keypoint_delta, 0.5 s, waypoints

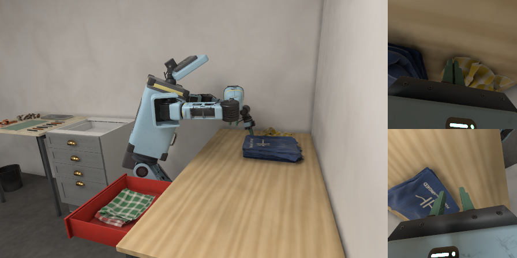R 233 423 1493, 1 100 1, -80 0 60, 33. L 414 596 1724, 27 95 -12, 41 0 91, 2. Base. Camera 1448, -1 29 96, 100 5 0

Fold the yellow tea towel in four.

R507509510508499512502499502 L460496536489503496491503505 B500500500
